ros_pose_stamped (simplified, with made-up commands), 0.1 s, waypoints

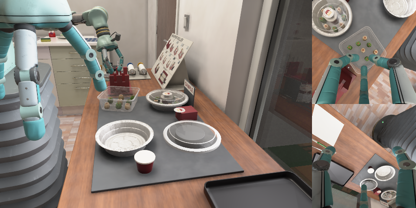R 270 -359 314, 0 0 -100, 0 100 0, 142, tips 0 -82 147, 71 41 147, -71 41 147. L 424 298 169, 18 -39 -90, -49 -83 27, 28, tips 0 22 146, 19 -11 147, -19 -11 147. Base. Camera 331 -656 425, 27 87 -41, 96 -29 2
right_pose: {position: {x: 0.2698, y: -0.3593, z: 0.3138}, orientation: {x: 0.000, y: -1.000, z: 0.000, w: 0.002}}
right_gripper: {position: 0.1421}
right_thumb: {thumb_x: 0.0000, thumb_y: -0.0818, thumb_z: 0.1467}
right_index: {index_x: 0.0707, index_y: 0.0408, index_z: 0.1467}
right_middle: {middle_x: -0.0707, middle_y: 0.0408, middle_z: 0.1467}
left_pose: {position: {x: 0.4235, y: 0.2982, z: 0.1694}, orientation: {x: 0.947, y: -0.232, z: 0.137, w: 0.175}}
left_gripper: {position: 0.0279}
left_thumb: {thumb_x: 0.0000, thumb_y: 0.0221, thumb_z: 0.1464}
left_index: {index_x: 0.0190, index_y: -0.0108, index_z: 0.1468}
left_middle: {middle_x: -0.0190, middle_y: -0.0108, middle_z: 0.1468}
base: {forward: 0.0000, left: 0.0000, turn_left: 0.000}

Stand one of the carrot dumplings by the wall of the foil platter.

right_pose: {position: {x: 0.2693, y: -0.3593, z: 0.3139}, orientation: {x: 0.000, y: -1.000, z: 0.000, w: 0.001}}
left_pose: {position: {x: 0.4324, y: 0.2788, z: 0.1727}, orientation: {x: 0.936, y: -0.282, z: 0.142, w: 0.155}}
left_gripper: {position: 0.0274}
left_thumb: {thumb_x: 0.0000, thumb_y: 0.0225, thumb_z: 0.1465}
left_index: {index_x: 0.0188, index_y: -0.0112, index_z: 0.1461}
left_middle: {middle_x: -0.0188, middle_y: -0.0112, middle_z: 0.1461}
base: {forward: -0.0004, left: 0.0000, turn_left: 0.000}
